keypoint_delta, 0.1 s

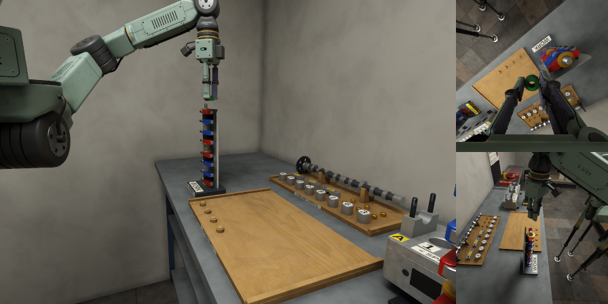R -59 -23 769, 0 100 -1, 24 1 97, 26. Base. Camera 327, 0 21 98, 100 0 0

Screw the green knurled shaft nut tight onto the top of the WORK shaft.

R489500549504501506495501498
